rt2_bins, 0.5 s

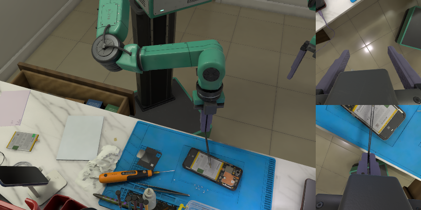R 514 -128 70, 11 0 -99, -38 -93 -4, 3. L 576 149 194, 4 -14 -99, -94 -34 1, 80. Camera 903 -479 786, -57 28 -77, 44 90 0

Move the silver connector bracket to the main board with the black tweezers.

0 161 164 124 129 128 56 255 128 128 128 128 128 128 0
